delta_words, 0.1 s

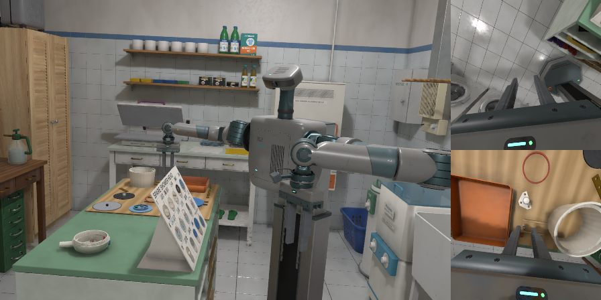R -308 547 2185, 0 100 -1, -100 0 4, 30. L 222 439 1010, 0 100 0, -52 0 85, 44. Base. Camera 640, 1 18 98, 100 -5 0

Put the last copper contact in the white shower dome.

R right 9 down 31 away 47 cw 1 L right 0 B500500500
